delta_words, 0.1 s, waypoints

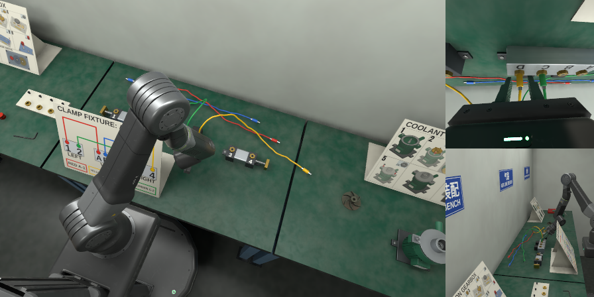R -70 1015 534, 11 72 69, -99 1 16, 32. Base. Camera 1088, 3 90 43, 100 -3 0

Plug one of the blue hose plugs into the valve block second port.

R up 10 near 10 B500500500
